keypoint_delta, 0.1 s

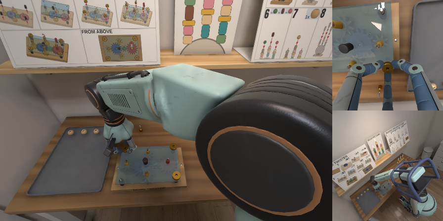R -152 460 303, 1 100 0, -85 0 53, 20, tips 0 -18 146, 16 9 147, -15 9 146. Base. Head -3 42. Camera 518, 0 67 74, 100 0 0

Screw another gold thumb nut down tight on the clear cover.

R499499499479500501521500503t500519490i476487485m521487487 B500500500
